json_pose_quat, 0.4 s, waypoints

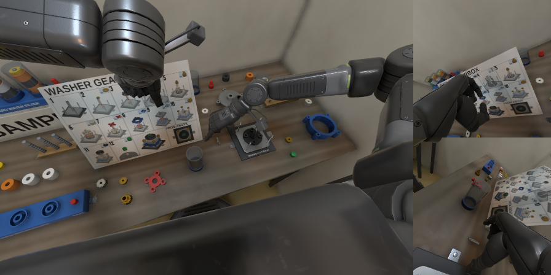R 358 -128 40, 0 0 -100, -3 100 0, 69, tips 16 -12 123, 15 102 125, 7 43 74, -10 40 66, -21 39 59. L 379 58 263, 0 -1 -100, -91 -42 0, 6, tips 17 -32 106, 18 -62 108, 6 -44 75, -10 -40 66, -22 -39 59. Base. Head -12 59. Camera 71 -15 567, 48 -11 -87, -21 -98 0
{"right": {"position": [0.358, -0.128, 0.040], "rotation": [0.001, 0.013, -1.000, 0.000], "gripper": 0.069, "thumb": [0.016, -0.012, 0.123], "index": [0.015, 0.102, 0.125], "middle": [0.007, 0.043, 0.074], "ring": [-0.010, 0.040, 0.066], "little": [-0.021, 0.039, 0.059]}, "left": {"position": [0.379, 0.058, 0.263], "rotation": [0.002, 0.843, -0.538, 0.003], "gripper": 0.006, "thumb": [0.017, -0.032, 0.106], "index": [0.018, -0.062, 0.108], "middle": [0.006, -0.044, 0.075], "ring": [-0.010, -0.040, 0.066], "little": [-0.022, -0.039, 0.059]}, "base": [0.000, 0.000, 0.000], "head": [-0.208, 1.027]}

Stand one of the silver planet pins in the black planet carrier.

{"right": {"rotation": [-0.017, 0.018, -1.000, -0.001], "gripper": 0.043, "thumb": [0.015, 0.008, 0.118], "index": [0.015, 0.086, 0.119], "little": [-0.021, 0.039, 0.060]}, "left": {"thumb": [0.017, -0.032, 0.107], "middle": [0.006, -0.043, 0.074], "little": [-0.021, -0.039, 0.059]}}
